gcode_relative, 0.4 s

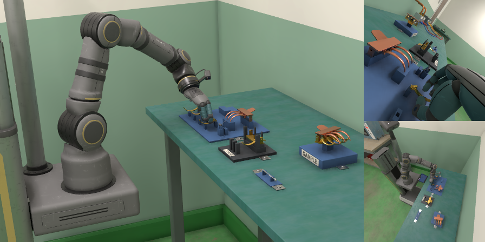R 428 28 820, 17 -18 -97, -6 -98 17, 5, tips 15 27 90, 15 52 91, 6 36 62. Base. Camera -163 -1524 1399, 30 90 -32, 94 -33 -5

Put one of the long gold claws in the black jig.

G91 G1 X0.5 Y0.1 Z-3.2
